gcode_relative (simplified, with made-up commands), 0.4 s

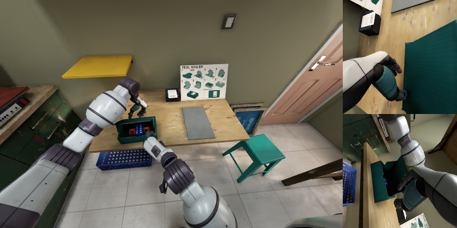R 485 50 951, 74 -7 -67, 46 78 43, 30, tips 22 33 153, 30 83 154, 6 83 155. L 731 208 889, -21 50 -84, -62 60 51, 61, tips 20 -16 154, 30 -98 155, 6 -98 154. Base. Head -4 47. Camera 168 -5 1489, 68 -5 -73, -7 -100 0

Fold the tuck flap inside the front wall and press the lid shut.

T1 G91 G1 X-13.3 Y33.8 Z23.6 A9.7 B9.3 C-9.1 S30.4
T2 G91 G1 X-0.7 Y0.3 Z0.5 A0.0 B0.0 C0.0 S58.3
T2 M100 (thumb) 1.1 -1.5 0.5
